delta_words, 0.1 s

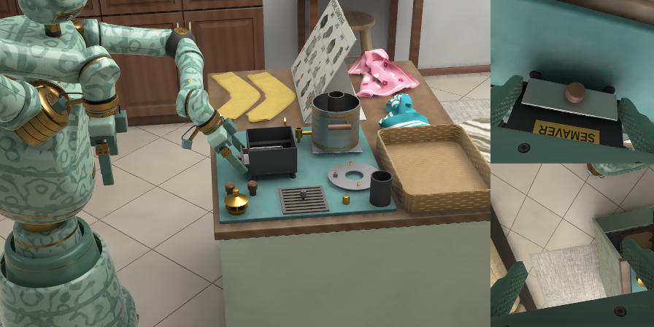R -308 738 1267, 0 100 0, -8 0 100, 110. L -52 970 1670, 56 83 4, -6 -1 100, 110. Base. Camera 1024, -2 51 86, 100 4 0

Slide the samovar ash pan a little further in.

R right 0 L left 12 up 1 tipaway 0 B500500500
